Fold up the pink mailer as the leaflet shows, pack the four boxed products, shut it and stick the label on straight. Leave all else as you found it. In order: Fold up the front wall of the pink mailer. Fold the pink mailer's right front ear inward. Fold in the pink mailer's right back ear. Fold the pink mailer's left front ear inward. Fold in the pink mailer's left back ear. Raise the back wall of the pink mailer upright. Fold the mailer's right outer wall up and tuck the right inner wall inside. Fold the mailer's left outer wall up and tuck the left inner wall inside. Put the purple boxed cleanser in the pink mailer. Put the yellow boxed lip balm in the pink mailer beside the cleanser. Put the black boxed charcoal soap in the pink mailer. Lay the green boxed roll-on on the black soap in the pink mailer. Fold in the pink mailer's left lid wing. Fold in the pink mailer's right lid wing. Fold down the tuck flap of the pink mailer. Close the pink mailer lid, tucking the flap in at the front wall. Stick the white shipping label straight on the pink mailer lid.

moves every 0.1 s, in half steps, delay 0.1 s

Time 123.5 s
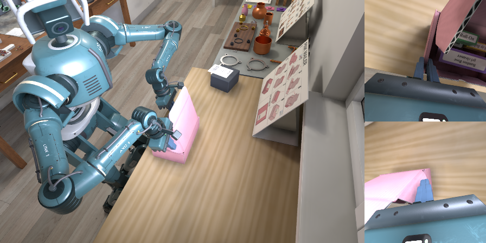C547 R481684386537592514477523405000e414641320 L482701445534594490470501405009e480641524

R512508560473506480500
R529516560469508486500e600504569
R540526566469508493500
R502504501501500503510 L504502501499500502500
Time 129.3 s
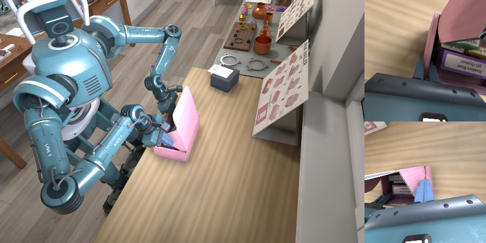C547 R479685390549587508482519403000e415642321 L486707445547587486471501404009e479646525

R502502511497500497500
R502502511497500497500
R502502513497500497500
R502500513497500497500
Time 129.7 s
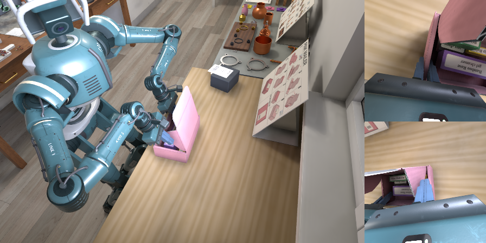C547 R479685392552585504481516403000e418643322 L486707445547587486471501404009e479646525

R502500511497500497500
R502500507498500499500
hold
hold
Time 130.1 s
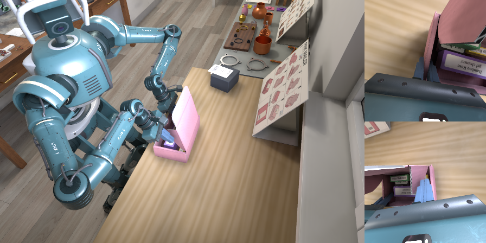C547 R479685394554584502481515403000e421643324 L486707445547587486471501404009e479646525

R520500516492504497500
R540500530484508496500
R554500533482510498500
R558498521485510501500
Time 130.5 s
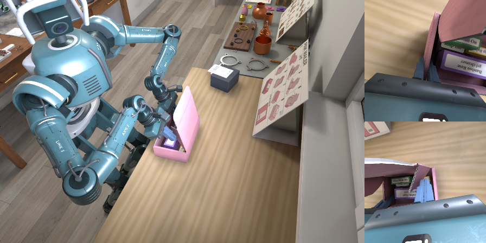C547 R481685396554584498479511403000e427644329 L486707445547587486471501404009e479646525

R560498511489508502500
R557496506491506501500
R551498501
R540500495e510488508
